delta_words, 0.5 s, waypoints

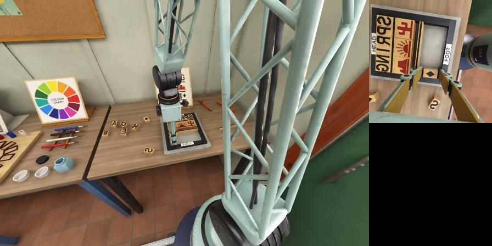R -65 524 452, 0 100 0, 22 0 -98, 62. Base. Head -29 43. Camera 584, 0 68 73, 100 0 0

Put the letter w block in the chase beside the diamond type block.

R left 28 up 21 away 4 B500500500 E501500
